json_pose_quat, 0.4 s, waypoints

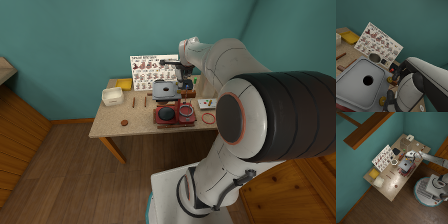R 605 -78 306, -1 -1 -100, 97 -24 -1, 21, tips 24 37 155, 24 96 157, 9 62 105, -14 57 94, -31 56 84. Base. Camera 15 138 786, 62 -15 -77, -24 -97 0
{"arm": {"position": [0.605, -0.078, 0.306], "rotation": [0.000, 0.788, 0.616, -0.004], "gripper": 0.021, "thumb": [0.024, 0.037, 0.155], "index": [0.024, 0.096, 0.157], "middle": [0.009, 0.062, 0.105], "ring": [-0.014, 0.057, 0.094], "little": [-0.031, 0.056, 0.084]}, "base": [0.000, 0.000, 0.000]}

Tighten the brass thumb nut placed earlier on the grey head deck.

{"arm": {"position": [0.570, -0.072, 0.311], "rotation": [-0.004, 0.670, 0.742, -0.003], "thumb": [0.024, 0.036, 0.155], "middle": [0.009, 0.062, 0.104], "little": [-0.030, 0.055, 0.084]}}
